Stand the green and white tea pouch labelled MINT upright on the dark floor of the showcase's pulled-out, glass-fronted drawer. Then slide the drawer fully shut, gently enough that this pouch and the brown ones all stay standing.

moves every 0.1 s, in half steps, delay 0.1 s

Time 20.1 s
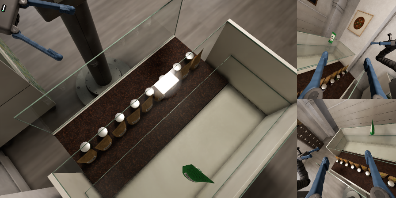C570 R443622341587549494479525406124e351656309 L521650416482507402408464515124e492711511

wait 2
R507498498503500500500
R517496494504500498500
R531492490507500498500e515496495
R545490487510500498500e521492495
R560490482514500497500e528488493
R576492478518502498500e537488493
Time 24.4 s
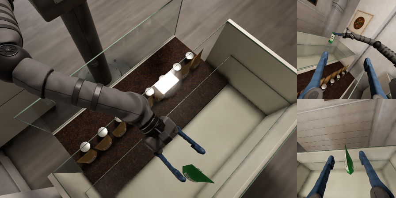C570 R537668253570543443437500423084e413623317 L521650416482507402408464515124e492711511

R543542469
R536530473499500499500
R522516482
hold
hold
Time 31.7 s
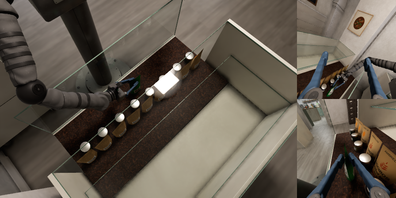C570 R484772375566542563569500428021e393678320 L521650416481507402408464515124e492711511

hold
hold
R500496500
R500478500
R500454500
R501424499499500501500
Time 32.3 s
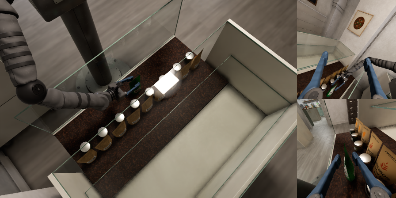C570 R484770375566542563569500428040e392676318 L521650416481507402408464515124e492711511

R500398500497502503497
R501378501496506510500
R500368508494512519493
R500364511491518527500
R499364513488524533496
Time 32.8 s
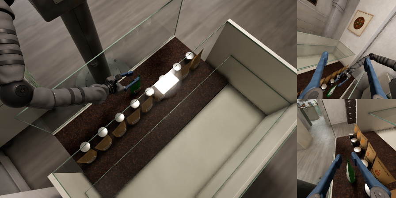C570 R485748375566548558565502424033e387657309 L521650416481507402408464515124e492711511

R498364514488526536500
R496366516487526537496
R495368517486526539500
R494372519486526539496e543368504
R487382526484526540500e557360518
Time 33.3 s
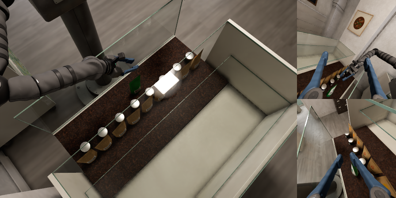C570 R484721378560568541549509413022e387635306 L521650416481507402408464515124e492711511

R480394533484526540495e568360530
R467414544484528540500e572374540
R458432554486528539496e578386551
R443452567486528539500
R435468579486528539497
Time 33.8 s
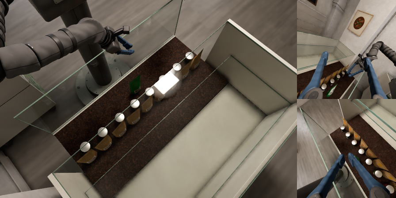C570 R480702385547585524530510405012e398614311 L521650416481507402408464515124e492711511

R425484589484526540500
R420496595484526540492e612446591
R415506596486526539500e615460599
R418516593486526536500
R433542574488522530500
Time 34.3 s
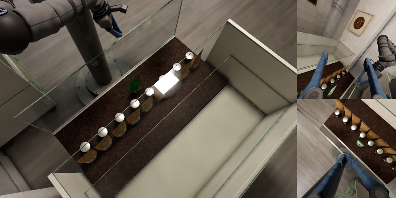C570 R463699404523597506507505400000e424599332 L521650416481507402408464515124e492711511

R454566552491516524500
R477586528
R493592510497504509500
R501584499500502503500
R505570494
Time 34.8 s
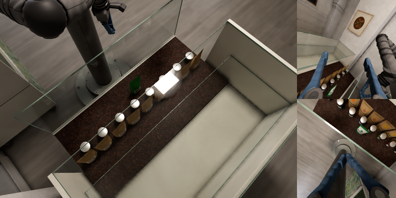C570 R456713413510599500498500400000e437609341 L521650416482507402408464515124e492711511

R504546496
hold
hold
hold
hold
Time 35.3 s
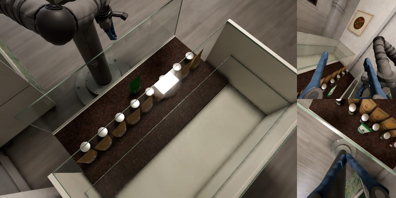C570 R457721412510599500497500400000e438613341 L521650416482507402408464515124e492711511

R511500488
R522500477
R533500465
R538500459
R548500449498504496500e478488477
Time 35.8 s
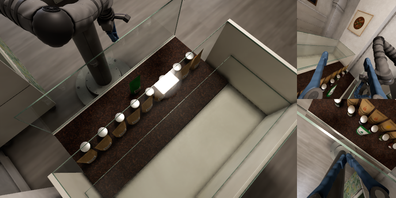C570 R461721408510599500497500400000e436613338 L521650416481507402408464515124e492711511

R557500439498508493500e475488477
R574500421497514489500
R579498415498516487500
R578498414498516487500
R578498414498516487500
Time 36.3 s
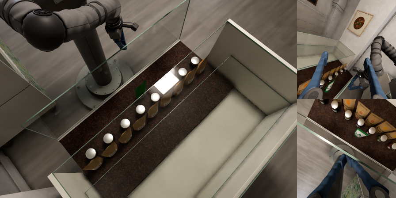C570 R472721397515599498491499400000e433611335 L521650416482507402408464515124e492711511

R581500414497516486500
R581498411497518486500
R581498411498518484500
R581498411497518486500e482508481
R581498411497518486500e487508485
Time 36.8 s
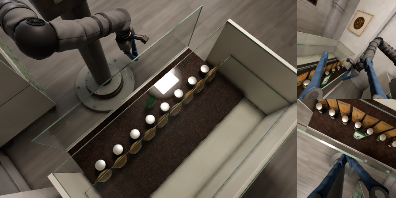C570 R489721379525597494479499402000e427614329 L521650416482507402408464515124e492711511

R581498411495520485500e491510489
R581498411495520485500e493514490
R578496411495518485500e494516492
R572496417497516486500e497516494
R565496424497512489500
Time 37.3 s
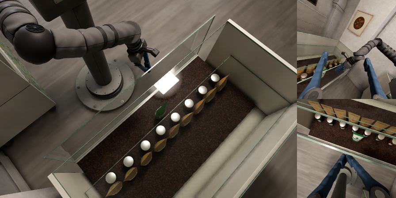C570 R503721365531594489468500405000e426616327 L521650416482507402408464515124e492711511

R555498439
R544498450498506496500
R534498461
R527498468
R523498472
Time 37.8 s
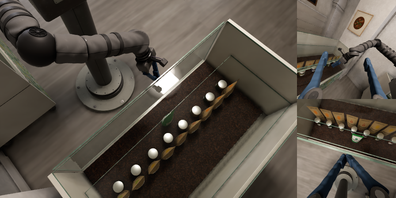C570 R513720354534593487464500407000e427619327 L521650416482507402408464515124e492711511

R521498478
R514500488
hold
hold
hold
R493492510499500499510
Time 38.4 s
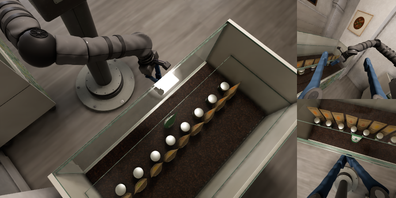C570 R514720352534593487463500407000e427620327 L521650416481507402408465515124e492711511

R477482528499500499532
R455464551
R436450569500500500540
R427434575500500500540
R427428575500500500540e479430505
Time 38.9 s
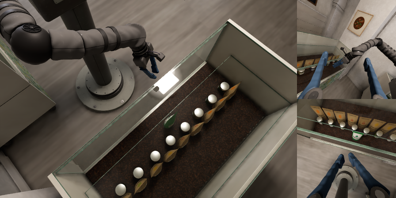C570 R507714359535593486463500407029e425615327 L521650416481507402408464515124e492711511

R436434566500500500540e482436508
R449448554e486448509
R469466534
hold
R495494506
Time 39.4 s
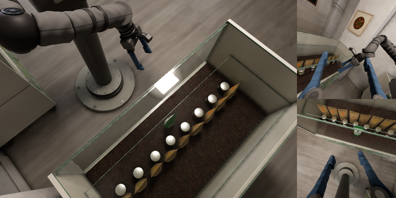C570 R497703371536592486463500407080e421603328 L521650416481507402408464515124e492711511

hold
hold
hold
hold
hold
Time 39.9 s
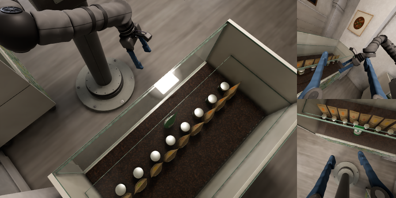C570 R496703371535593486463500407080e421603328 L521650416481507402408464515124e492711511

hold
hold
hold
hold
hold
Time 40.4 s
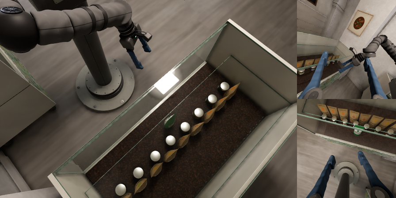C570 R496703371535593486463500407080e421603328 L521650416481507402408464515124e492711511

done
